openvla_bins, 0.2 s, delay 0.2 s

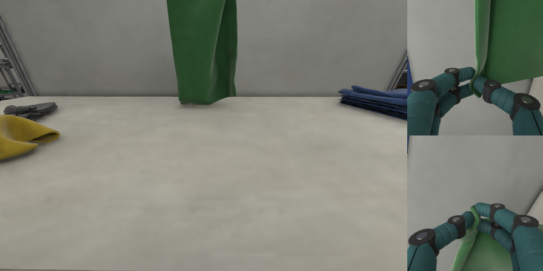R 123 -503 375, 1 -12 99, 39 91 11, 0, tips 0 -8 143, 12 7 144, -12 7 144. L -98 -499 378, 2 -12 99, -1 99 12, 0, tips 0 6 142, 12 -8 145, -12 -6 144. Base. Head 0 25. Camera 943, 0 -91 -42

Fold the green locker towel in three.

128 143 117 123 129 125 0 128 128 128 128 128 128 128 128 128 128 142 117 123 127 127 0 128 128 128 128 128 128 128 128 128 128 128 128 128 128
